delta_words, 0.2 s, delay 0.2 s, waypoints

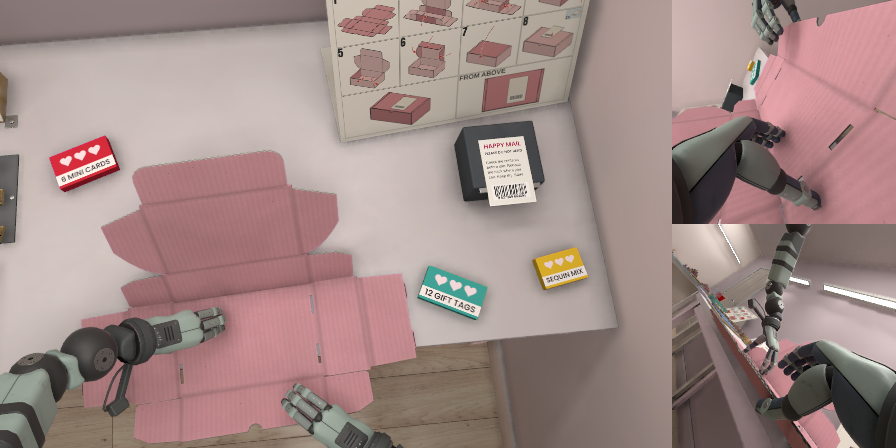R -47 946 -34, -62 65 43, -53 -76 38, 47, tips 14 8 105, 18 68 105, 3 68 105, -10 69 102. L -224 973 83, -2 98 19, -97 2 -23, 81, tips 13 9 104, 17 -85 105, 3 -86 105, -10 -86 102. Base. Camera 1785, 1 97 26, 100 -1 0

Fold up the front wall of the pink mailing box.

R left 10 up 30 away 30 tipnear 7 ccw 3 tipright 11 close 14t498505500i500500500m500500500r500499500 L left 1 down 14 near 3 tipnear 1 tipleft 1 close 14t501494502i503500500m500499500r500500500 B500500500
